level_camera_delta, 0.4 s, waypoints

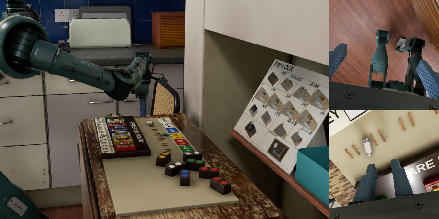R -83 479 1638, -1 100 -1, -4 -1 -100, 24. L -564 218 1681, 0 100 0, 80 0 -60, 110. Base. Camera 1294, 0 27 96, 100 -1 0

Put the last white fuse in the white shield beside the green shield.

R526516522501508499500 L500500500 B500500500
